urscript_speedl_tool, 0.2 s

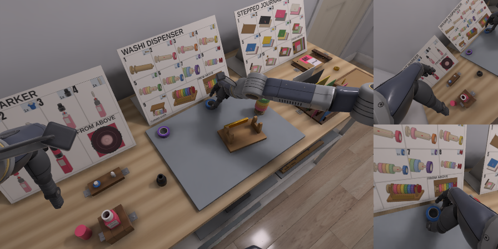R 82 621 623, -50 87 1, 3 0 100, 38, tips 15 10 125, 15 83 126, 6 44 74, -9 40 65, -21 39 59. L -238 337 175, 0 100 0, 33 0 -94, 96, tips 15 12 123, 21 -106 124, 4 -106 125, -13 -107 122, -28 -104 102. Base. Camera 1507, -3 78 63, 100 3 0

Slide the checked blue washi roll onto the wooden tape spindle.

speedl(in_tool([-0.031, 0.009, 0.039, 0.00, 0.00, 0.00]), a=5) # right
rq_move(170) # right
set_thumb([0.004, 0.022, 0.000]) # right
set_index([0.000, -0.021, 0.000]) # right
set_middle([0.000, 0.000, 0.000]) # right
set_ring([0.000, 0.000, 0.000]) # right
set_little([0.000, 0.000, 0.000]) # right
speedl(in_tool([0.000, 0.000, 0.000, 0.00, 0.00, 0.00]), a=5) # left
rq_move(0) # left
set_thumb([0.000, 0.000, 0.000]) # left
set_index([0.000, 0.000, 0.000]) # left
set_middle([0.000, 0.000, 0.000]) # left
set_ring([0.000, 0.000, 0.000]) # left
set_little([0.000, 0.000, 0.000]) # left
set_base([0.000, 0.000, 0.00])
